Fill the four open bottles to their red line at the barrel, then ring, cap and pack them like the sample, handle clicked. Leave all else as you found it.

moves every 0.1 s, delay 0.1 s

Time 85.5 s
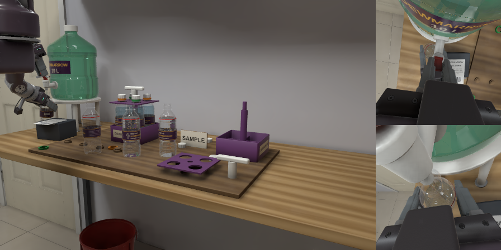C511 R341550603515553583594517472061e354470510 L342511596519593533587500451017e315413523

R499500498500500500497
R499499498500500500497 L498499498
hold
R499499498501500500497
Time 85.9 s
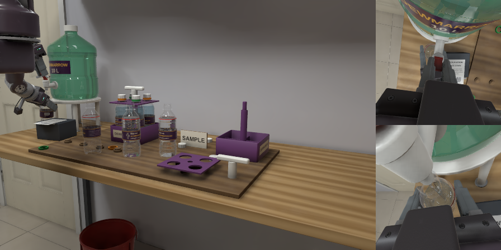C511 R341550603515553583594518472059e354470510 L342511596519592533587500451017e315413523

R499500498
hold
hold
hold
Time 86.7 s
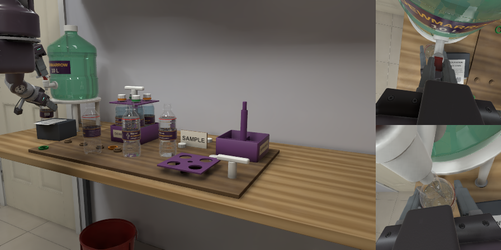C511 R341550603515553584594518472059e354471510 L342511596519592533587500451017e315413523

L501496503
L503494507
L505495510
L506497511
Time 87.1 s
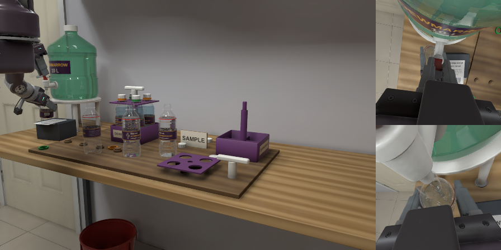C511 R341550603515553584594518472059e354471510 L343510598519593533587500451017e316414524

L503499506
hold
hold
hold
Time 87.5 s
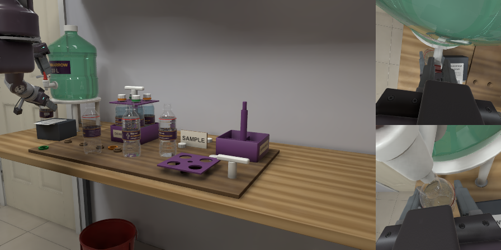C511 R341550603515553584594518472059e354471510 L344509600518593533587500451017e316415525

hold
hold
hold
hold
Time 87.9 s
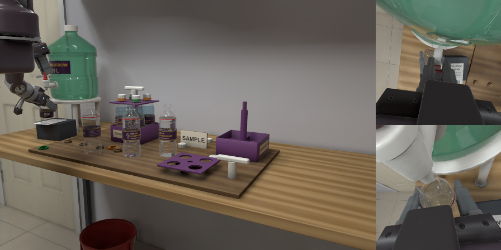C511 R341550603515553584594518472059e354471510 L344509600518593533587500451017e316415525

L496502493
L492504486
L490507482
L490509484
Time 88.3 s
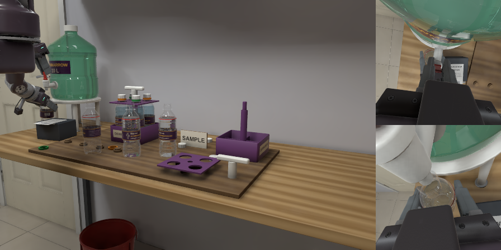C511 R341550603515553584594518472059e354471510 L343510598519592535587500451017e315413523

L494506490
L498501497
L501498502
L503496506
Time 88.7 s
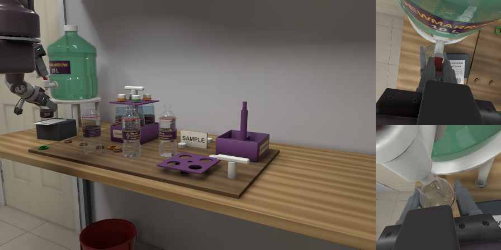C511 R341550603515553584594518472059e354471510 L342511596519592533587500451017e315413523

L505496511
L505498511
L503500507
hold
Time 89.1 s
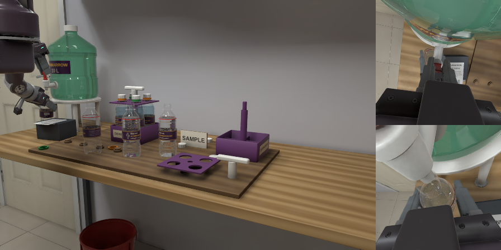C511 R341550603515553584594518472059e354471510 L344509600519593533587500451017e316415525

hold
hold
hold
hold
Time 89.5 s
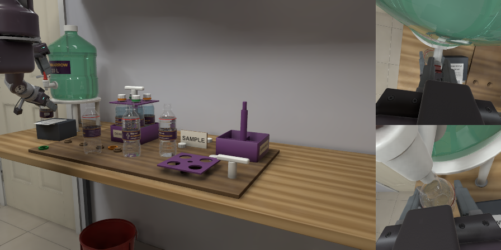C511 R341550603515553584594518472059e354471510 L344509600519593533587500451017e316415525

hold
hold
R493498487 L500501500500501499513
R486496476
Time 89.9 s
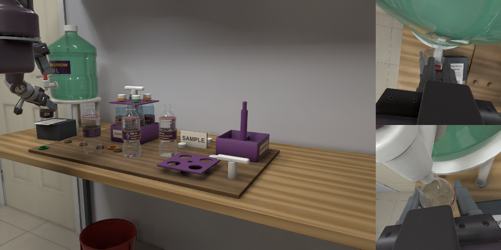C511 R341550602515553584594518472059e353469509 L344509600519593533587500450017e316415525

R485492472
R486485470 L497501497
R492472469499501500500 L496501495
R500462468499503500500 L496500494
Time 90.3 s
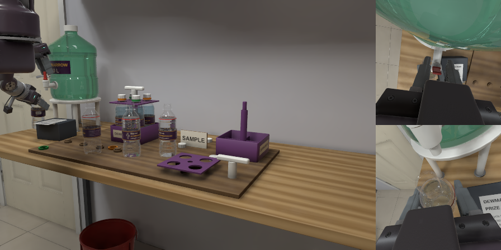C511 R335544590515553584594518472059e348456504 L344510600519593533587499450030e316415525

R510458463499506499497 L497500495
R519462457498509499497
R526470452498513499500
R533479450497516498497
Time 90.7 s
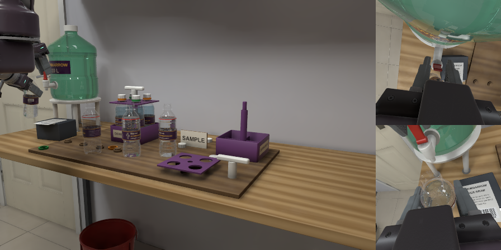C511 R340527573522554581592517464057e348434495 L344509599519593533587499450030e316415525

R538488449497518498500
R541495449497520498497
R544501449497522498500
R545505449496522498497
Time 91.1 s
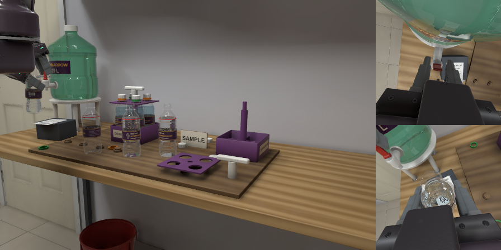C511 R358522551544557570579513440057e348425488 L344509599519593533587499450030e316415525

R547509450496522498500
R548513451496523497500
R548519454496524497497
R548524457496524498500
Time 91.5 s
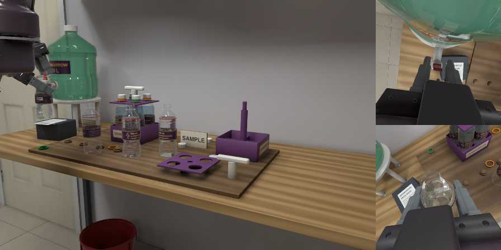C511 R378526530565558549556507417057e349426489 L344509599519593533587499450030e316415525

R547528462496524498500
R544531467496522498500
R533531475497517498497
R522528483498512499497
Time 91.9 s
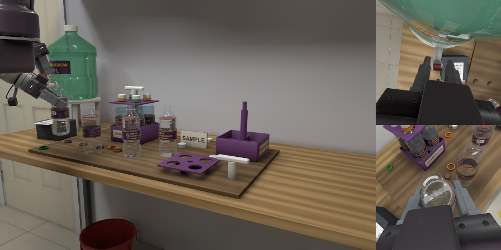C511 R398538515579558521525501403057e354438497 L344509599519593533587499450030e316415525

R510524490499506499500
R502520495
R499515498
R498509499
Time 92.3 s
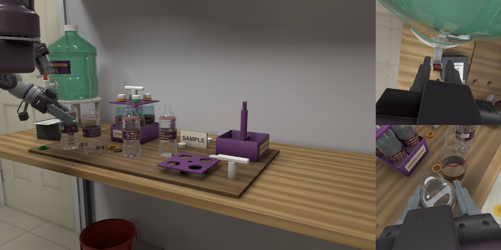C511 R402548512581557514518500402057e355447500 L344509599519592533587499450030e315415525

R498506499500500501497
R500506499500500501523
hold
hold
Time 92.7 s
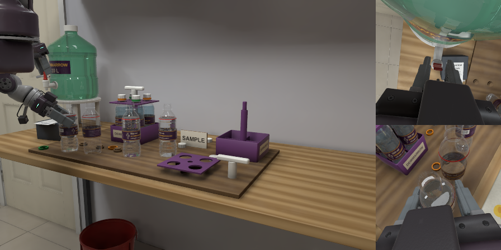C511 R402550512581557514518500402080e355448500 L343510599519593533587499450030e316415525

hold
hold
hold
hold
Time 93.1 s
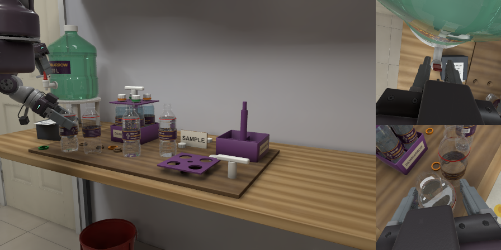C511 R402550512581557514518500402080e355448500 L343509599519592533587499450030e316415525

hold
hold
hold
R497500500
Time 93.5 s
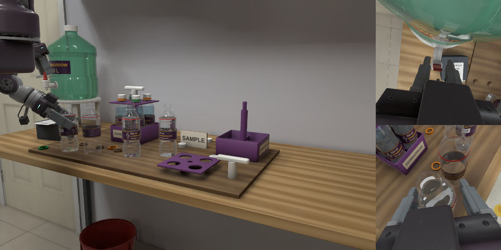C511 R402550512581557514518500402080e355448500 L344509599519593533587499450030e316415525

hold
hold
hold
R486490497
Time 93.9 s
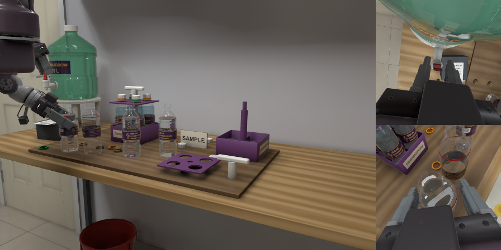C511 R402550512581557515518500402080e355448500 L344509599519593533587499450030e316415525

R473479495
R467474495
R467475499500499500500
R471477513500496500500
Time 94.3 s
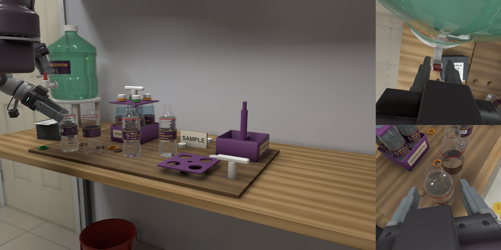C511 R391541511580557515518501402080e347438494 L343509599519593533587499450030e316415525

R476478529500492500500
R476476543500485499500
R474473551500477499500
R475475548501469499500
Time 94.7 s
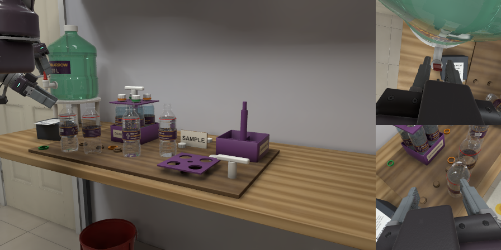C511 R381530526576558529535500406080e347430493 L344510599519593533587499450030e316415525

R478480540502463499500
R482485529501459499500
R486491519501458499500
R489496510501458500500
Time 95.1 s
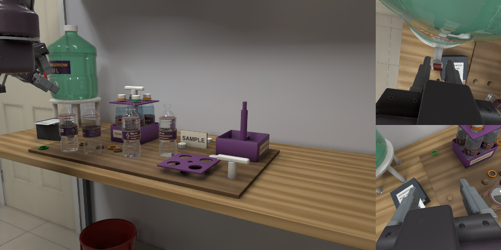C511 R373522543550557565580500440080e354422489 L343509599520593533587499450030e316415525

R491499504500458500500
R493500498500458499500
R497500494500458499500
R506500487500459500500
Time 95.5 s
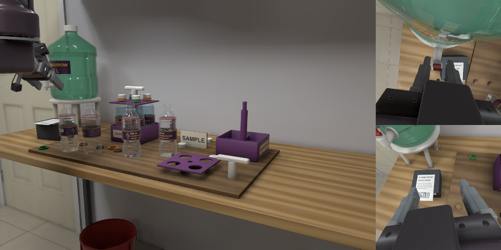C511 R370521545502557582600499498080e372419491 L344509599519593533587499450030e316415525

R516499480500462500500
R530498472500469500500
R541498466499476500500
R548498463499485500500
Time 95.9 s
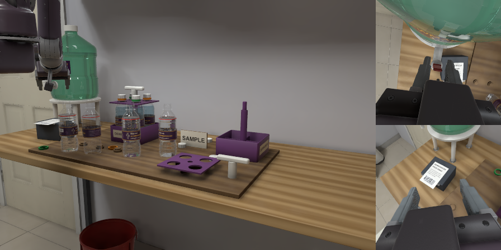C511 R379520536461557573588499547080e404417490 L344510599519593533587499450030e315415525

R552499461499493500500
R552501461
R551505460
R548511458
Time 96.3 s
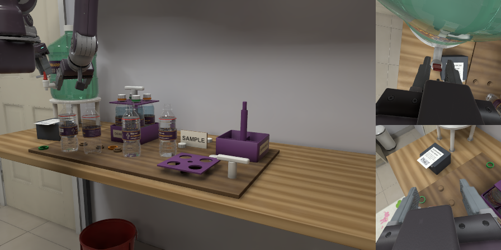C511 R402519520454557568583500556080e430417476 L344509599519593533587499450030e315415525

R546517456499500499500
R540525454
R534530455
R524529462
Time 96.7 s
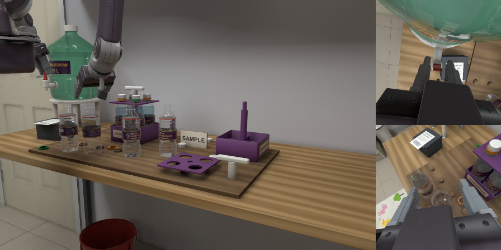C511 R421527502454556569583499556080e448426457 L344509599519593533587499450030e315415525

R515524472
R505515484 L498501499
R499506494
R498502498
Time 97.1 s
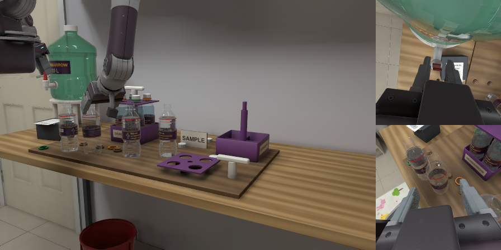C511 R427534492454556569583499556080e453432450 L344509599519593533587499450030e315415525

hold
R497502500
R490508510499500500500
R483515521499500500497
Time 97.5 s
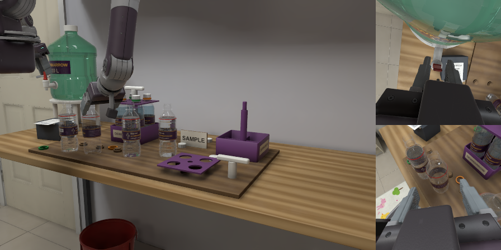C511 R427535493454557568583500556080e453434453 L344509599519593533587500450030e315415525

R481517524
R482517522500500500497
R484517519500500500497
R485516517500501499497
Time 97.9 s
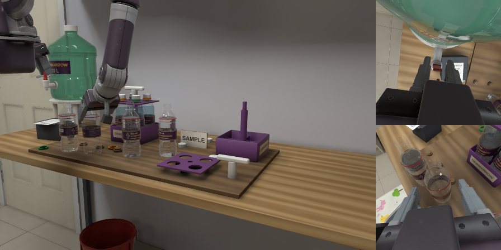C511 R420543503453558567582501557074e450441465 L344510600519593533587500450030e315415525

R486515516500501499497
R487514514500500500497
R492509509501500500497
R496504503501501499497
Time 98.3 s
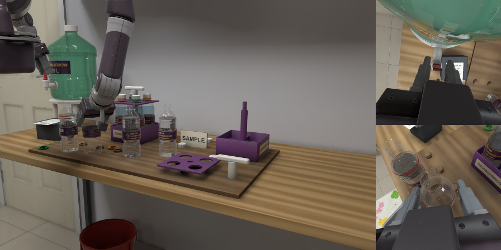C511 R415549510453558567582501557068e447447473 L344509599519593533587500450030e315415525

R497501499500501499497
R498500498500500500497
R498501499500500500497
R499501500500500500497
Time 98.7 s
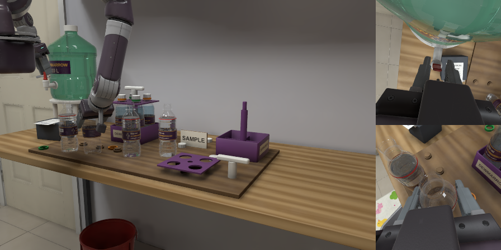C511 R414549510454558567583501556062e447447473 L344509599519592533587500450030e315415525

R499501499500500500497
hold
R498498499500500500497
R500487501500501500497
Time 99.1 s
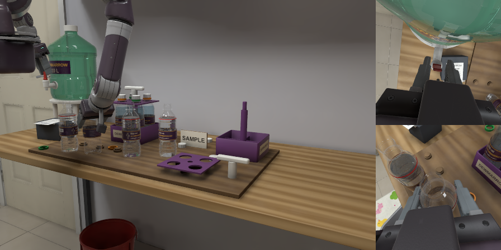C511 R415549510454558567583501556060e447447473 L344509599519593533587499450030e315415525

R503474505500502500497
R505461513501504500497
R505450520501506501497
R499444524501506501497
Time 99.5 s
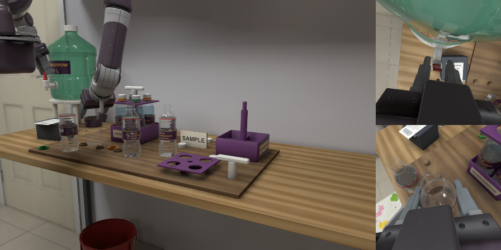C511 R417536514457558569585501552059e442430474 L344509599519593533587500450030e315415525

R491441526501505501497
R481443527502504501497
R474445528502503501497
R468448528501502502497
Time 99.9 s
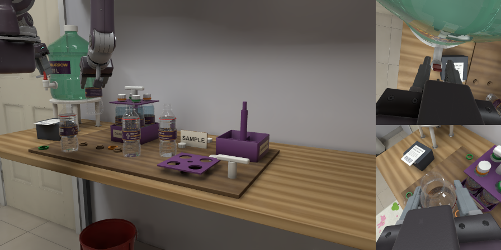C511 R412512526462558573589501545059e423407474 L344509599519593533587499450030e315415525

R463451528501502502497
R457460530502504501497
R451471533502505501497
R447486535502507502497
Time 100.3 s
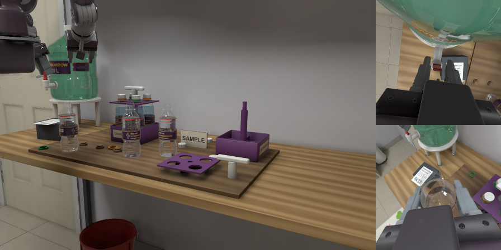C511 R397493539466557575592502540058e402395471 L344509599519593533587499450030e315415525

R444499536502508503497
R444512533502509503497
R446522530501510502497
R448529528501510502497
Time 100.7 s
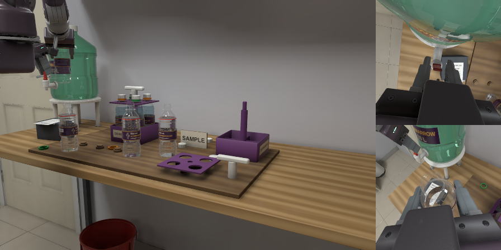C511 R375495555475555580596504527058e387401480 L344509599519593533587500450030e316415525

R449533527502510502497
R450535526502511502497
R452536526501512502497
R455539527501512503497
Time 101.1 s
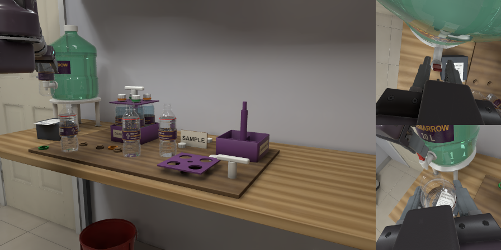C511 R354509567488554584599506511058e368417493 L344509599519592533587500450030e316415525

R459542528501512503497
R464545528501513502497
R470548528501514502497
R478551527501514503497
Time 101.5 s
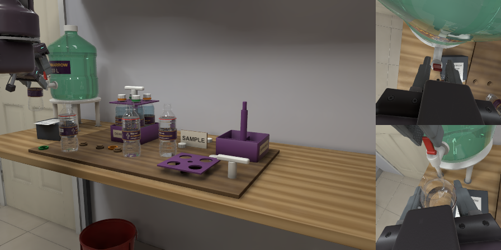C511 R339528581504553585599508491058e352441502 L344509599519592533587500450030e316415525

R486550526502513503497 L499501498500500500485
R496538523502510502497
R504525521501506501497
R508513521501503501497
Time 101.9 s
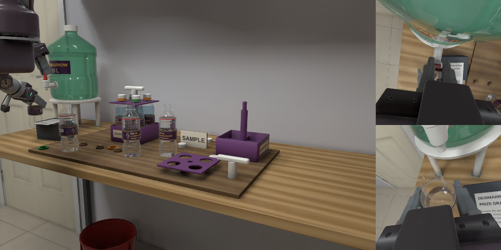C511 R336547592518552584595512472058e348465506 L344510599519593533587500450017e316415525

R510507521501501501497
R511504520500500500497
R511501518500499500497
R506500511501499500497
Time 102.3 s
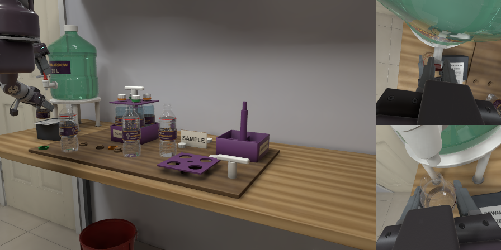C511 R340550601520552583595512470058e353471509 L344510599519593533587500450017e316415525

R502500503501500500497
R500500499500500500497
R499500499500500500497
R499500499500500500497
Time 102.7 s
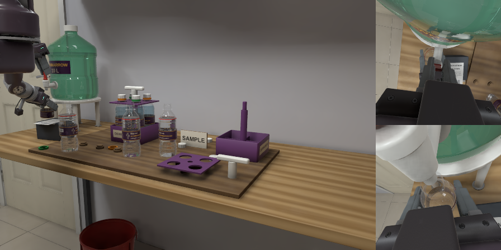C511 R342550603519552584595512471058e353472510 L344510599519593533587500450017e316415525

R499500498
R500500498500500500497
R500501498500500500497
L498501497
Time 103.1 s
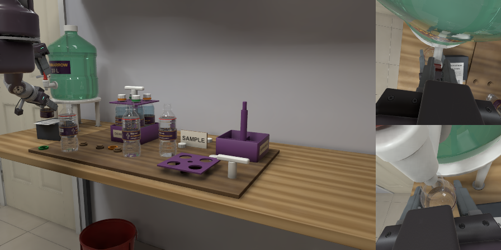C511 R342550603519552584595513471058e353472510 L344510599519593533587500450017e316415525

L495502493
L492504488
L491507485500500499497
R498499498500500499497 L491511485
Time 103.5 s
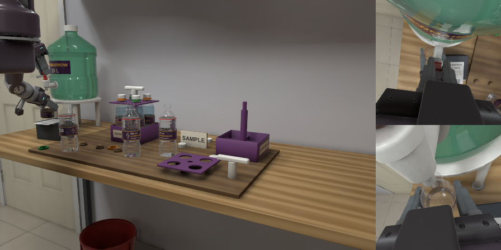C511 R342550604519552583595513471058e353472510 L342510597519592534587500450017e315413523

R498500499500500499497 L492516487498500500500
R500500499500500500497 L494517491
L496513495
hold
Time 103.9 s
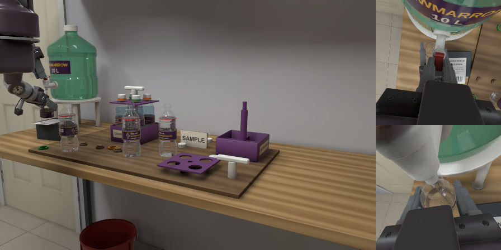C511 R342550603519551584595512471058e353472510 L340515593519592534587500450017e314414524

R499501499500500500497 L498504498
hold
hold
hold
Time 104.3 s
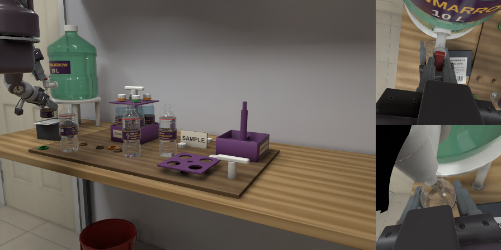C511 R342550603519552584595512471058e353472510 L340515593519592533587500450017e314414524

hold
hold
hold
hold
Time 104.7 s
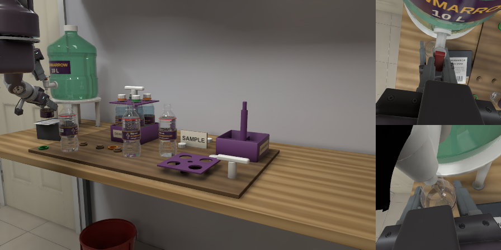C511 R342550603519552584595512471058e353472510 L340515593519592533587500450017e314414524

hold
hold
hold
hold
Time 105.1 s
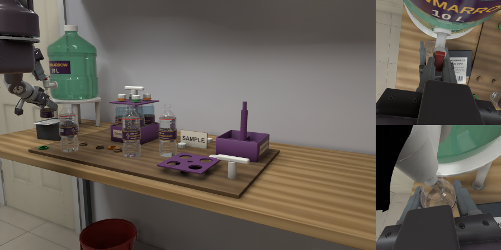C511 R342550603519552584595512471058e353472510 L340515593519592533587500450017e314414524

hold
hold
hold
hold
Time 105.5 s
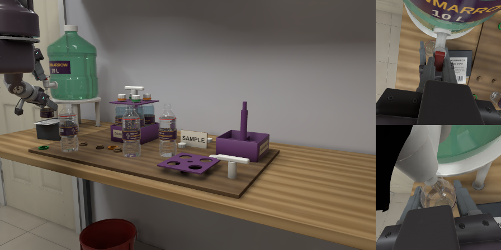C511 R342550603519552583595512471058e353472510 L340515593519592533587500450017e314414524

hold
hold
hold
hold
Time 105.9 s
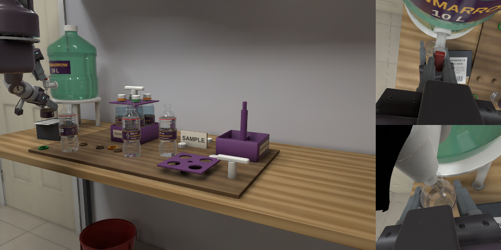C511 R342550603519552583595512471058e353472510 L340515593519592533587500450017e314414524

hold
hold
hold
hold
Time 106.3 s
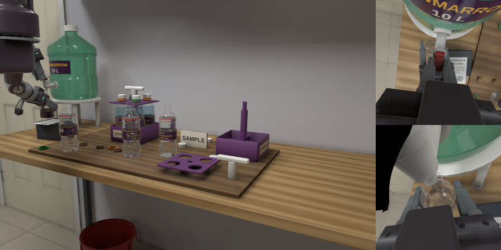C511 R342550603519552583595512471058e353472510 L340515593519592533587500450017e314414524

hold
hold
hold
hold
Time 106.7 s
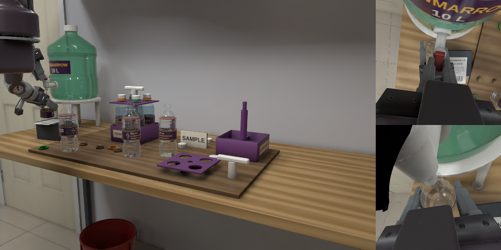C511 R342550603519552583595512471058e353472510 L340515593519592533587500450017e314414524

hold
hold
hold
hold
